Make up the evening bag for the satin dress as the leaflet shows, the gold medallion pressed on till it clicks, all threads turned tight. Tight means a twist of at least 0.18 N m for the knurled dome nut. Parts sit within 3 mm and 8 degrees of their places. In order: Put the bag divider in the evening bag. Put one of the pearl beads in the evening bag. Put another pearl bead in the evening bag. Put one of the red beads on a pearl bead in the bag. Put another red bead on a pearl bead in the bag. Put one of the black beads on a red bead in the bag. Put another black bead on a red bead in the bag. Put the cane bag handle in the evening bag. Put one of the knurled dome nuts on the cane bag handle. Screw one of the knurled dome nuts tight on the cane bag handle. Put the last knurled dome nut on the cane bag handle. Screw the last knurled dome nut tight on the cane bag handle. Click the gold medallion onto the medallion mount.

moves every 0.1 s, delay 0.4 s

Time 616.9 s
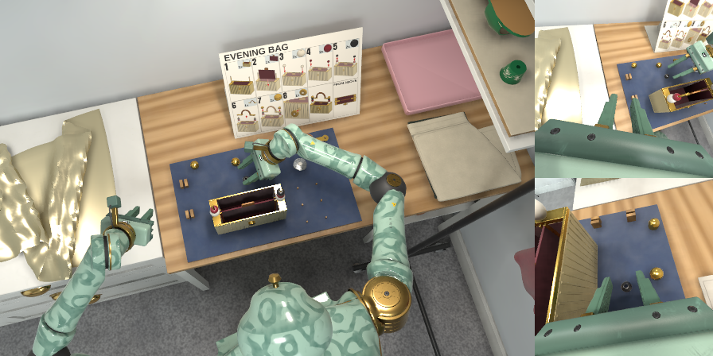C572 R486829360438576480469500595042e583787335 L425785321513578561598499480024e383772232

R501512499
hold
R500501500
hold
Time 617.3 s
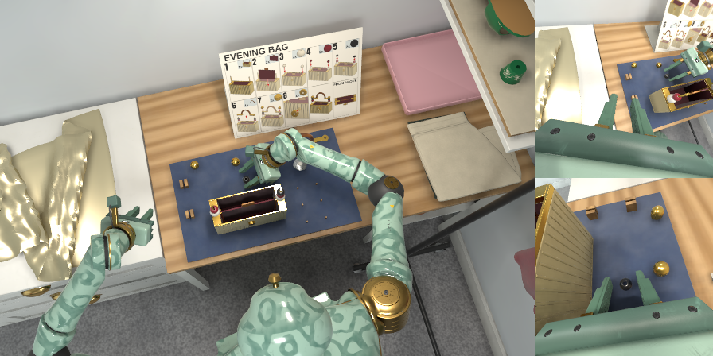C572 R486837359438576479469501595042e583791334 L425785321513578561598499480024e383772232

R500499500500500500460
R500499499500500500460
R500499499500500500460
R500500500500500500490
R500500500500500500490
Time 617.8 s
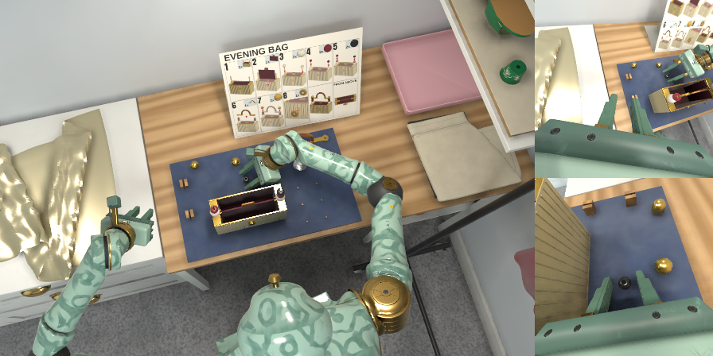C572 R486840359438576479469501595042e582792334 L425785321513578561598499480024e383772232

R500499499500500500490
hold
R501499500
hold
